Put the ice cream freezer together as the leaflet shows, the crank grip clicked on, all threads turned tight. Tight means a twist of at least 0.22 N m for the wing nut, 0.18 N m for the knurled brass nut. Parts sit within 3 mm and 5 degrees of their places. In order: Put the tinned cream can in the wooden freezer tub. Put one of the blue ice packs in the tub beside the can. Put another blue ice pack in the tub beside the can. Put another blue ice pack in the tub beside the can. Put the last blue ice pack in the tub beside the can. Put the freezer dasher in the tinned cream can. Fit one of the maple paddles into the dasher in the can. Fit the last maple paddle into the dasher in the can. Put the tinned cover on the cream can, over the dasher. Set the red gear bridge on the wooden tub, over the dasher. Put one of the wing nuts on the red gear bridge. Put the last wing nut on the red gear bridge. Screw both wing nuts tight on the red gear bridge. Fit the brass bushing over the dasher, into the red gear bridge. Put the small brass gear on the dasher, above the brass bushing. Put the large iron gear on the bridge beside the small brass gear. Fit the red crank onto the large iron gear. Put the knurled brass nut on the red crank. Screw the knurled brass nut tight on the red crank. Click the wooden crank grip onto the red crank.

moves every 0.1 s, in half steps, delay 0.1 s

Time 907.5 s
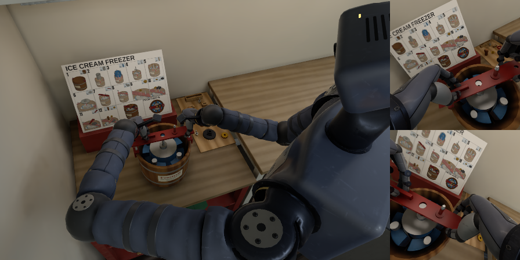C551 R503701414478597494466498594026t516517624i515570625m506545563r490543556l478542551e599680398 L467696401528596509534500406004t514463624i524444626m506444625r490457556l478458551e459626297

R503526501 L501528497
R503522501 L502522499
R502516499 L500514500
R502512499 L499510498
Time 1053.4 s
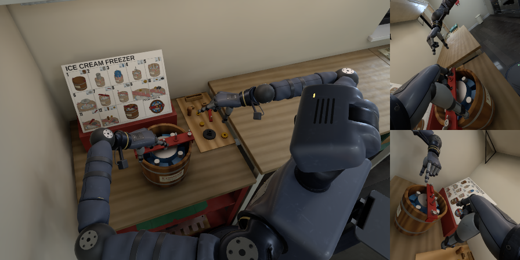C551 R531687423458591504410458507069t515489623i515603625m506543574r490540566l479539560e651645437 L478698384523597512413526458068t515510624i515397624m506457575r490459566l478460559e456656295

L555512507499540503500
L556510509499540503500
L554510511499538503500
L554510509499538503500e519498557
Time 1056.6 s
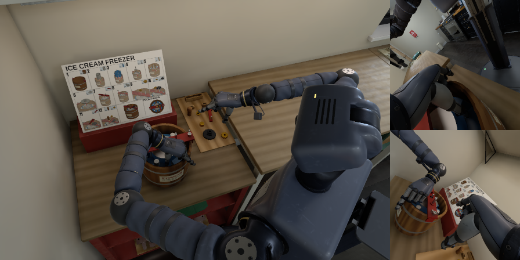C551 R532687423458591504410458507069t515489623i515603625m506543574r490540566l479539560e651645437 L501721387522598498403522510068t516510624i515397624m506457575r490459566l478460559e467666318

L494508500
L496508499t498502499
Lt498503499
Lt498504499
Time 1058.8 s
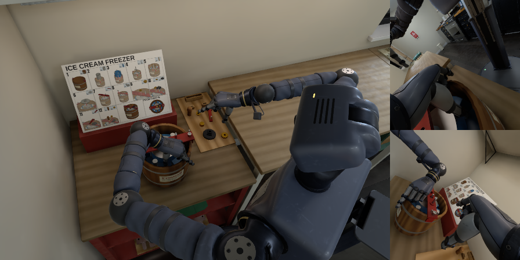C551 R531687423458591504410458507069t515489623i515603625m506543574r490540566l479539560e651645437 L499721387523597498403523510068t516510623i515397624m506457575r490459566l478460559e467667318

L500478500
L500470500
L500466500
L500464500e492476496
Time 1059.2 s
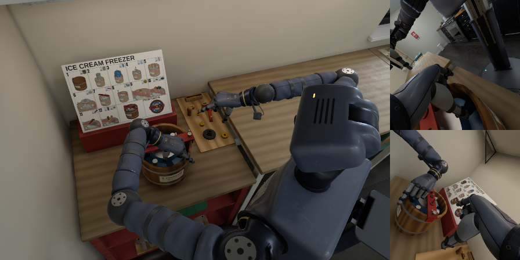C551 R531687423458591504410458507069t515489623i515603625m506543574r490540566l479539560e651645437 L499716387523597498403523510069t515511623i515397624m506457575r490459566l478460559e466665317

L500464500
L500468500
L499480498
hold
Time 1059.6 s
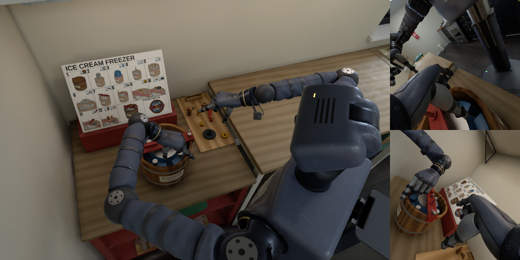C551 R531687423458591504410458507069t515489623i515603625m506543574r490540566l479539560e651645437 L499708387523597498403523510069t515511623i515397624m506457575r490459566l478460559e464660316

L500500500
hold
hold
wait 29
L508492504504500505500
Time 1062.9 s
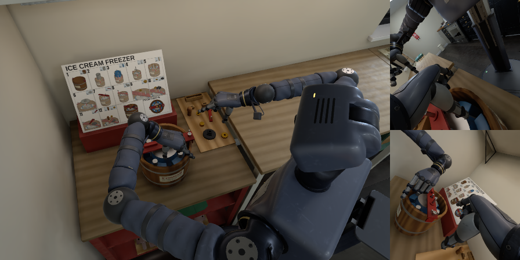C551 R531687423458591504410458507069t515489623i515603625m506543574r490540566l479539560e651645437 L499708387523597498403523510069t515511623i515397624m506457575r490459566l478460559e464660317

L516486509510502509500
L525492517516502516500
L535504522520502521500
L541510526521504525500
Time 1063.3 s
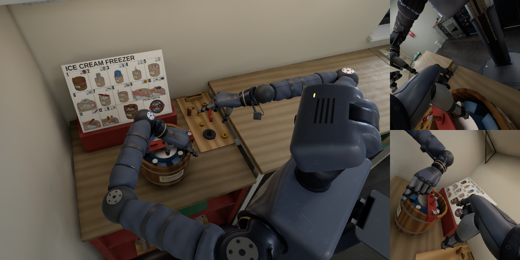C551 R531687423458591504410458507069t515489623i515603625m506543574r490540566l479539560e651645437 L503707390514599506402514512069t515511623i515397624m506457575r490459566l478460559e464659316

L541512526523506524500e503484514
L539512527524506521500
L536512526524506521500
L535512522522506522500
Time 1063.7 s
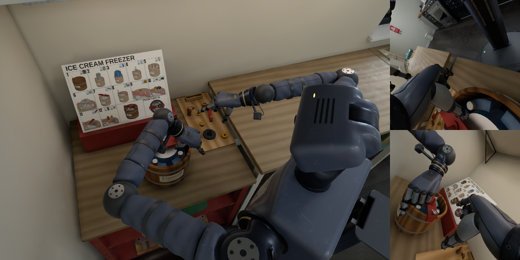C551 R531687423458591504410458507069t515489623i515603625m506543574r490540566l479539560e651645437 L511710396498597522402494517069t515511623i515397624m506457575r490459566l478460559e464656319

L532510519519506519500
L518504511512504511500
L506500504
hold
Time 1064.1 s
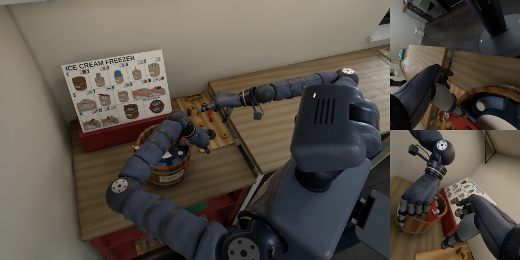C551 R531687423458591504410458507069t515489623i515603625m506543574r490540566l479539560e651645437 L516711400488593533404481519069t515511623i515397624m506457575r490459566l478460559e466655321

hold
hold
hold
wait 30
L499516498
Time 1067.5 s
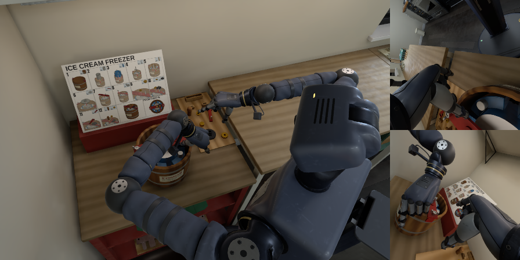C551 R531687423458591504410458507069t515489623i515603625m506543574r490540566l479539560e651645437 L516711400488593533404481519069t515511623i515397624m506457575r490459566l478460559e466655321

L499532498
L501540502
L505538509
L506534517e515514518
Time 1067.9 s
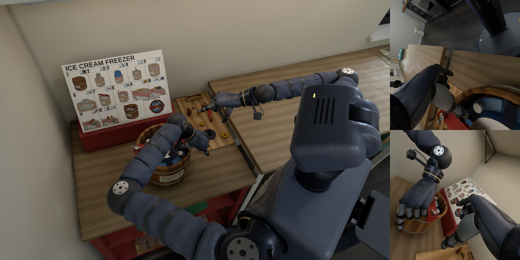C551 R531687423458591504410458507069t515489623i515603625m506543574r490540566l479539560e651645437 L516717400488594533404481519069t515511623i515397624m506457575r490459566l478460559e466658321

L503532520e515510520
L498528518
L496524514
L495520510
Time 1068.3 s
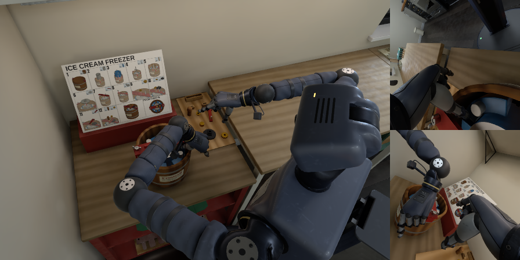C551 R531687423458591504410458507069t515489623i515603625m506543574r490540566l479539560e651645437 L516724404488594533404481519069t515511623i515397624m506457575r490459566l478460559e469661325

L496516506500500500500
L497510503
L500508500
L500506500
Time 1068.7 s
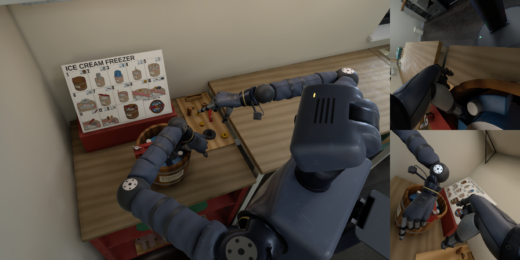C551 R531687423458591504410458507069t515489623i515603625m506543574r490540566l479539560e651645437 L516727406488594533404481519069t515511623i515397624m506457575r490459566l478460559e471663326

L497506499
hold
hold
L500504500t501498501
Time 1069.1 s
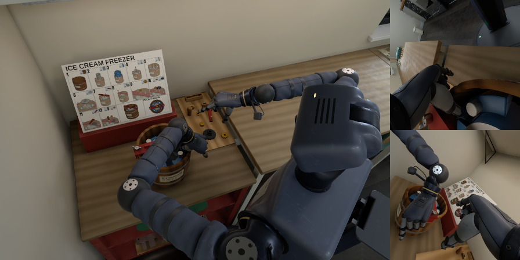C551 R531687423458591504410458507069t515489623i515603625m506543574r490540566l479539560e651645437 L516728405488593533404481519070t514511623i515397624m506457575r490459566l478460559e471664326

L499504498t502498501
L501504496
hold
L501504496t503497501
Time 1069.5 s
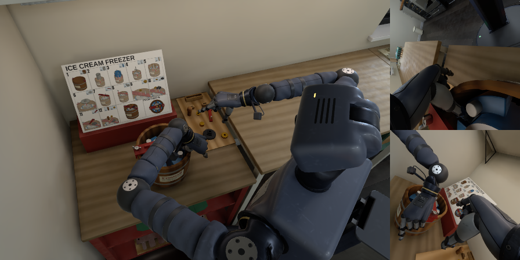C551 R531687423458591504410458507069t515489623i515603625m506543574r490540566l479539560e651645437 L516728405488593534404480519070t513512623i515397624m506457575r490459566l478460559e470664325

L503504495
L503504495t504497501
L503504495
L503502495
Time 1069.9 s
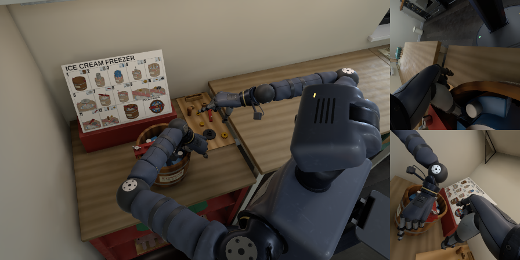C551 R531687423458591504410458507069t515489623i515603625m506543574r490540566l479539560e651645437 L516728405488593534404480519070t513512623i515397624m506457575r490459566l478460559e470664325

L502502493t505495502
hold
hold
Lt505495501
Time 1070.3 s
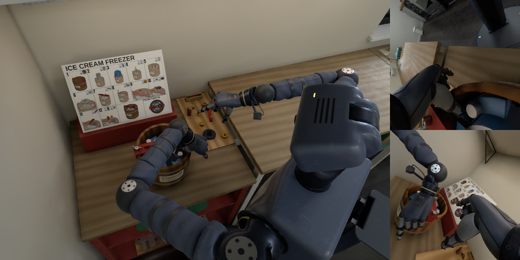C551 R531687423458591504410458507069t515489623i515603625m506543574r490540566l479539560e651645437 L516728404488593534404481519070t514511623i515397624m506457575r490459566l478460559e470664325

Lt505495501
hold
L502506499
L501508497t504495501
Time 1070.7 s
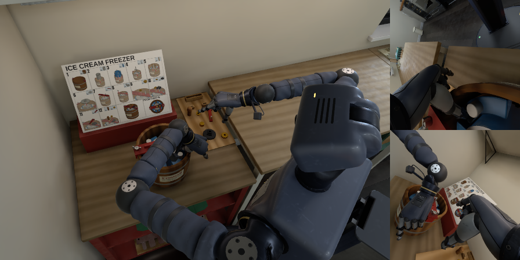C551 R531687423458591504410458507069t515489623i515603625m506543574r490540566l479539560e651645437 L516728404488593534404480519069t515511623i515397624m506457575r490459566l478460559e470664325

Lt504494501
L499506498t504495501
hold
hold
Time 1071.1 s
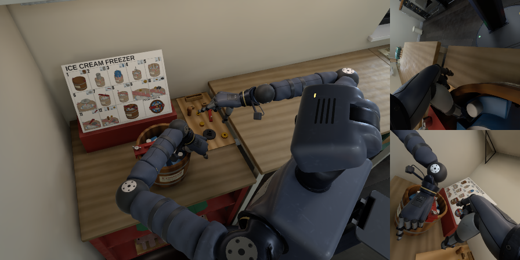C551 R531687423458591504410458507069t515489623i515603625m506543574r490540566l479539560e651645437 L516728404487593534404480519068t515510623i515397624m506457575r490459566l478460559e470664325

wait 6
L503506497
L505506496
hold
L503508497
L504506494
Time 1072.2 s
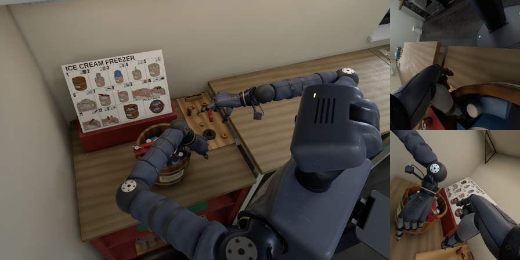C551 R531687423458591504410458507069t515489623i515603625m506543574r490540566l479539560e651645437 L516728404487593534404480519068t515510623i515397624m506457575r490459566l478460559e470664325

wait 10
Lt505497500
hold
hold
Lt506497501
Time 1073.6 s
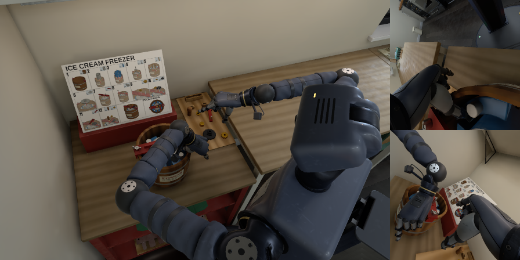C551 R531687423458591504410458507069t515489623i515603625m506543574r490540566l479539560e651645437 L517728404487593534404480519068t515509623i515397624m506457575r490459566l478460559e470664324

Lt506497501
hold
L501506497t505496501
Lt504496501
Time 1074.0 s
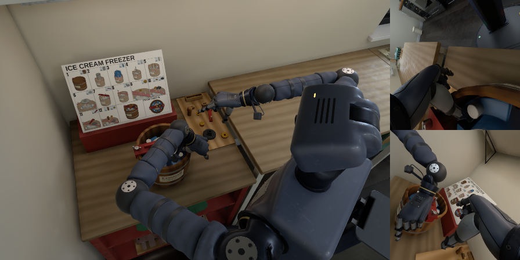C551 R531687423458591504410458507069t515489623i515603625m506543574r490540566l479539560e651645437 L517728403487593534404480519069t516511623i515397624m506457575r490459566l478460559e470664324

hold
Lt503496501
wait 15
Lt503497500
hold
hold
hold
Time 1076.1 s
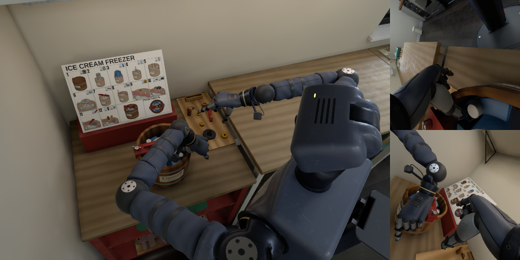C551 R531687423458591504410458507069t515489623i515603625m506543574r490540566l479539560e651645437 L517728403487593534404480519068t516510622i515397624m506457575r490459566l478460559e470664324

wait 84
L500504500
hold
L502502499
hold
L502502499
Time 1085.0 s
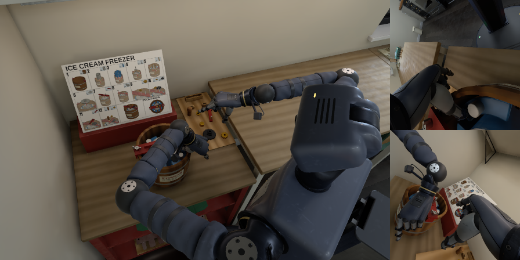C551 R531687423458591504410458507069t515489623i515603625m506543574r490540566l479539560e651645437 L517728403487593534404480519067t517509622i515397624m506457575r490459566l478460559e470663324

L501500497
L501498497
L500496500t501498501
L500494500
L503488495
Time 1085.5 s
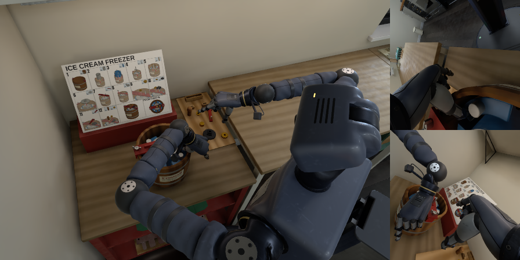C551 R531687423458591504410458507069t515489623i515603625m506543574r490540566l479539560e651645437 L517727403488594533404481519066t518508623i515397624m506457575r490459566l478460559e470663324

L505480490t498501501
L504474486t497503500
L503472484e489480493
L501472483e489480491
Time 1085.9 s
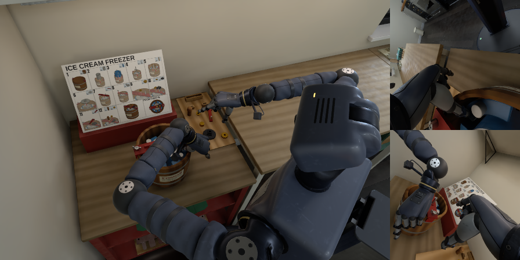C551 R531687423458591504410458507069t515489623i515603625m506543574r490540566l479539560e651645437 L518723402488594533404481519067t516509624i515397624m506457575r490459566l478460559e468662323

L498472482e487482487
L495470485
L496470489
L498468494
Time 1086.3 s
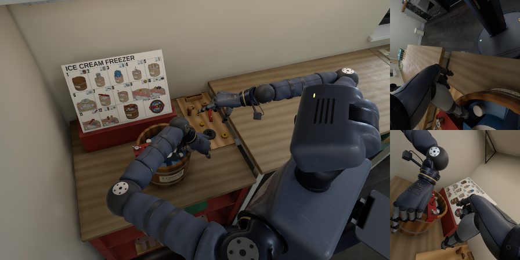C551 R531687423458591504410458507069t515489623i515603625m506543574r490540566l479539560e651645437 L517717398488594533404481519068t515510623i515397624m506457575r490459566l478460559e466658320

L499470498
L500482500
hold
hold
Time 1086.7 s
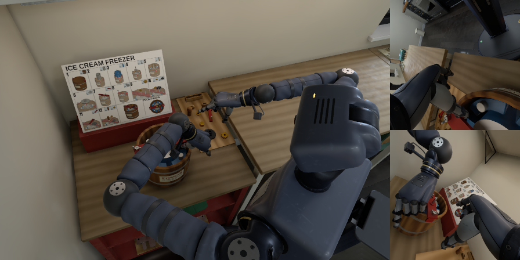C551 R531687423458591504410458507069t515489623i515603625m506543574r490540566l479539560e651645437 L517711397488594533404481519068t515510623i515397624m506457575r490459566l478460559e465655320

hold
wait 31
L498476501
L493456498500498500500
L473460494498486494500
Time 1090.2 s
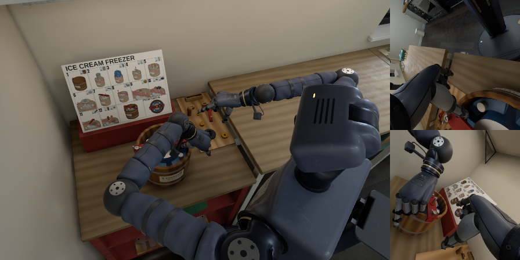C551 R531687423458591504410458507069t515489623i515603625m506543574r490540566l479539560e651645437 L517710397488594533404481519068t515510623i515397624m506457575r490459566l478460559e464654320

L452476489496472489500e482492464
L439484487496466487500e478494453
L436486486496466487500e480498452
L437488488496466487500e481502451
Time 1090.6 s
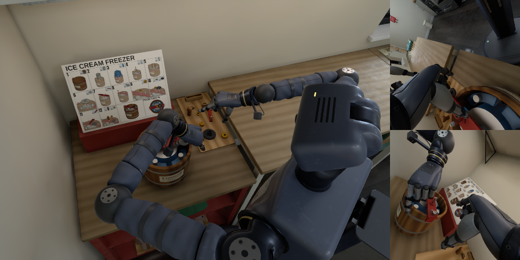C551 R531687423458591504410458507069t515489623i515603625m506543574r490540566l479539560e651645437 L508703395489595529401488503068t515510623i515397624m506457575r490459566l478460559e461652313

L437486489496466487500e484500453
L437486488496466487500e486496458
L437486488496466487500
L436488486496466487500
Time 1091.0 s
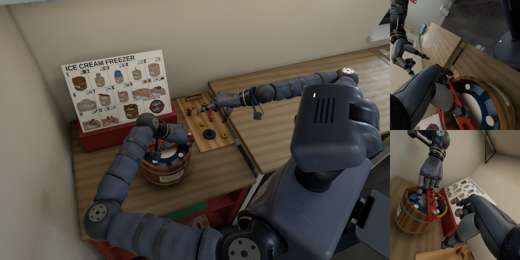C551 R531687423458591504410458507069t515489623i515603625m506543574r490540566l479539560e651645437 L493700392493597523403499475068t515510623i515397624m506457575r490459566l478460559e456651300

L437486488496466487500
L437486488496466487500
L437488488496468487500
L434488486500468487500
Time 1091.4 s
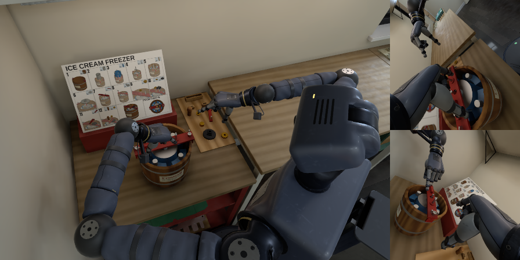C551 R531687423458591504410458507069t515489623i515603625m506543574r490540566l479539560e652645437 L479697389498598518413507451068t515510623i515397624m506457575r490459566l478460559e455652292

L434486484504466488500
L433486483506466487500e497500453
L434486484506466487500e498496456
L435488484506466487500
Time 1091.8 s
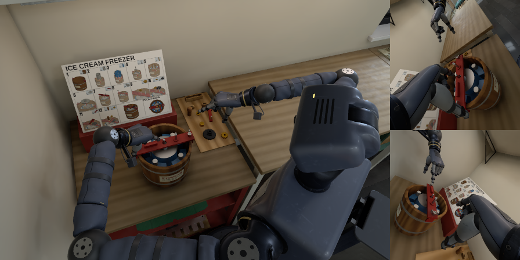C551 R531687423458591504410458507069t515489623i515603625m506543574r490540566l479539560e651645437 L465694386503598521429517431068t515510623i515397624m506457575r490459566l478460559e454652283

L434488484506466487500
L434486484506468487500
L434486484506468487500
L435488484506466487500
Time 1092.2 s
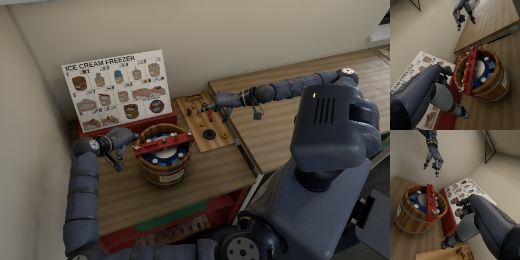C551 R531687423458591504410458507069t515489623i515603625m506543574r490540566l479539560e651645437 L453692384506596526448525419068t515510623i515397624m506457575r490459566l478460559e454653277

L436486486506466487500
L442488486505470490500e501494478
L454490488503476491500e501490483
L475494494503486495500
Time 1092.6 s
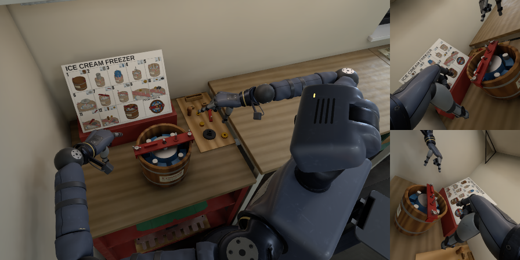C551 R531687423458591504410458507069t515489623i515603625m506543574r490540566l479539560e651645437 L439689381508595531471532410068t515510623i515397624m506457575r490459566l478460559e455653272

L491498499
L500500500
hold
hold
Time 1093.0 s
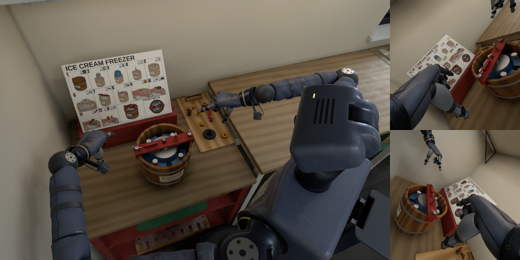C551 R531687423458591504410458507069t515489623i515603625m506543574r490540566l479539560e651645437 L435688380508594533478534409068t515510623i515397624m506457575r490459566l478460559e455652270

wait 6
Ri502502499m500500506
Ri505503500m499508527
Rt500499500i507503500m499533546
Ri506504499m500556542
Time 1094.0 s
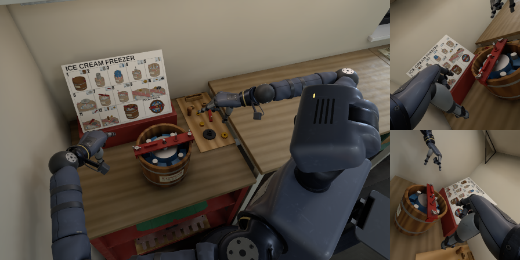C551 R531687423458591504410458507071t515489623i519604625m505546592r490540566l479539560e651645437 L436688380508594533477534409068t515510623i515397624m506457575r490459566l478460559e455652270

Rt500499500m501547524
Ri502501500m501530504
Rm501515499
hold
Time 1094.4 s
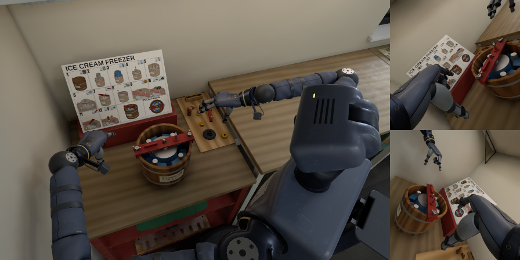C551 R531687423458591504410458507096t515488623i524606624m506602625r490540566l479539560e651645437 L436688380508594533477534409068t515510623i515397624m506457575r490459566l478460559e455652270

hold
Rm500501500
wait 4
R498514518499508496500t500512501i500489501m500491500
R494530540497516492500t500516501i500486501m500487500
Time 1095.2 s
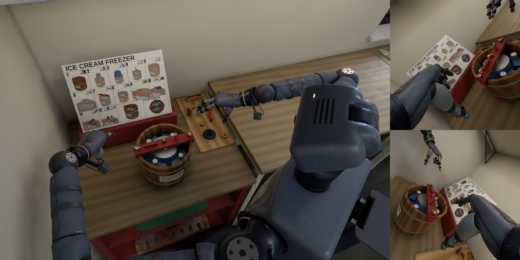C551 R531687424458591504410458508096t515488623i524605624m506606625r490540566l479539560e651645437 L436688380508594533477534409068t515510623i515397624m506457575r490459566l478460559e455652270

R489546561497524491500t500514500i500487500m500488500
R486554572496530487500t500512500i500489500m500488500
R486560577495532485500t500514500i500488500m500488500e464516518
R486560578497532486500t500514500i500488500m500488500
